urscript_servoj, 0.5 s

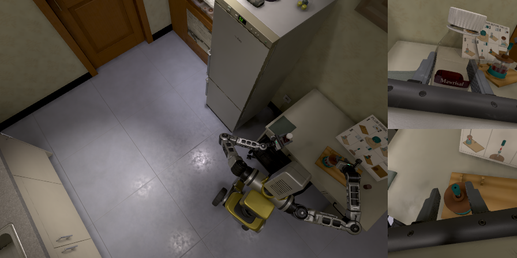R joints 99 71 -79 107 81 -62 -157, 542 -297 198, 72 22 -66, 29 -96 -1, 45. L joints 44 48 -63 130 -25 -40 -101, 484 56 141, 85 -52 10, -53 -85 0, 55. Torso joints 220. Base. Camera -333 283 1679, 27 23 -94, 62 -79 -1
servoj([1.7219, 1.2306, -1.3724, 1.8688, 1.4153, -1.0887, -2.7349]) # right
rq_move(151) # right
servoj([0.7593, 0.8320, -1.0934, 2.2696, -0.4312, -0.7001, -1.7560]) # left
rq_move(129) # left
set_torso([0.220])
set_base([0.000, 0.000, 0.0000])

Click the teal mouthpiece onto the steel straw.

servoj([1.7314, 1.2085, -1.3941, 2.1380, 1.1999, -0.9501, -2.4193]) # right
rq_move(0) # right
servoj([0.3826, 1.2062, -0.6391, 2.2505, -0.7355, -0.2366, -1.2593]) # left
rq_move(152) # left
set_torso([0.219])
